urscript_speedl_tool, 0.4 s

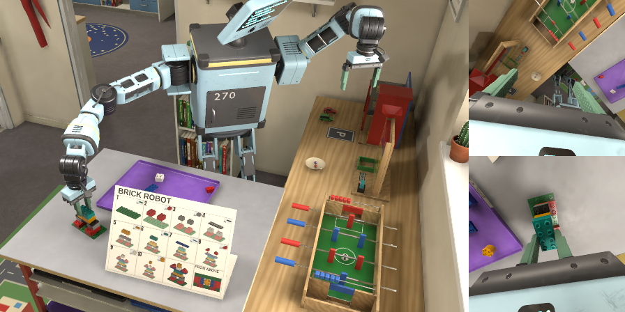R -531 1086 1136, 0 100 0, -57 0 -82, 30. L 463 663 1366, 0 100 0, -97 0 -24, 110. Base. Camera 1175, 1 59 81, 100 -3 0

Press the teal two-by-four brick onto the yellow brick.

speedl(in_tool([0.000, 0.000, -0.001, 0.00, 0.00, 0.00]), a=5) # right
rq_move(152) # right
speedl(in_tool([0.000, 0.000, 0.000, 0.00, 0.00, 0.00]), a=5) # left
rq_move(0) # left
set_base([0.000, 0.000, 0.000])
